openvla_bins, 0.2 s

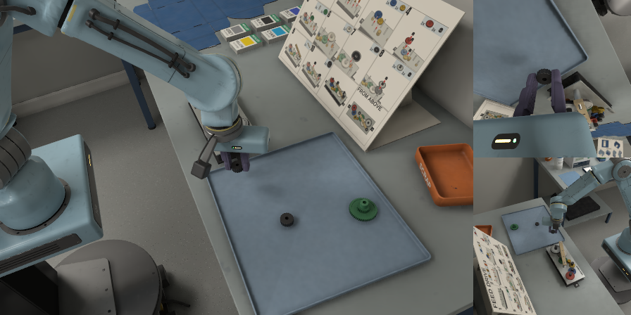R -10 12 711, 13 67 73, -97 -6 23, 23. Base. Camera 589, -12 -67 -73

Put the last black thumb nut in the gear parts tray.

131 141 142 128 128 129 48 128 128 128
